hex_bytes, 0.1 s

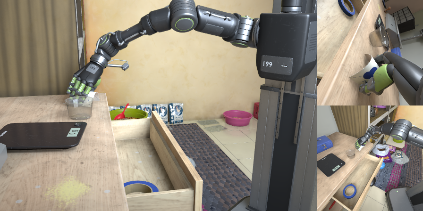R -263 295 1090, -38 92 9, -21 1 -98, 70, tips 16 12 114, 24 97 110, 7 100 114, -11 101 110, -29 97 91. Camera 473, 0 28 96, 100 0 0

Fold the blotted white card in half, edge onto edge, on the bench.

8067F97F984983B8B357B80681F7F68017E28068007E87F98007E88017FD7F1809
